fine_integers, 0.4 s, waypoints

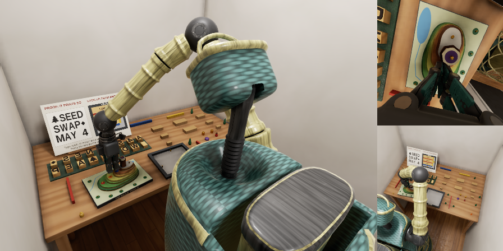R 560 152 95, -1 0 -100, -100 -7 1, 3. Base. Camera -219 348 740, 69 -54 -49, -59 -80 5
55986,15191,9491,22922,-21412,-45,261,0,0,0

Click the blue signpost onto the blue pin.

55917,15186,12457,22939,-21416,-49,4773,-11,4,-1
